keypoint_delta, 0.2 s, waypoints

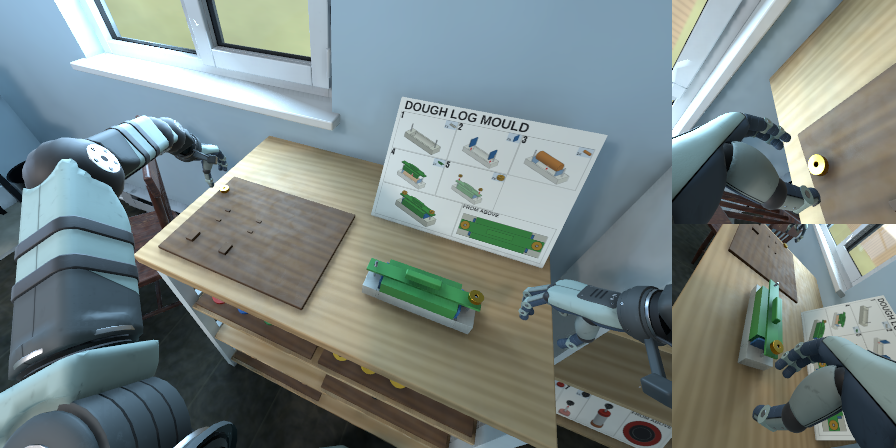R 320 442 197, 0 100 1, -56 -1 83, 44, tips 12 11 104, 20 67 105, 5 67 105, -9 34 56. L -323 504 651, 0 100 0, -16 0 -99, 58, tips 13 -4 105, 20 -74 106, 5 -75 106, -8 -34 55. Base. Head 24 47. Camera 1400, 0 73 68, 100 0 0

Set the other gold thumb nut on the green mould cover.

R500500500500500501500500501t500500500i500500500m500500500r500501500 L500500501499500495500500504t499500500i500500500m500500500r500500499 B500500500
